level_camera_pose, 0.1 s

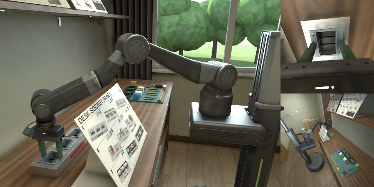R -347 486 700, 0 100 0, -98 0 21, 62. Base. Camera 541, 0 32 95, 100 0 0
R413622425500600500402500521062 B500500500

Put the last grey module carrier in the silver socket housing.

R413620425500600500402500521062
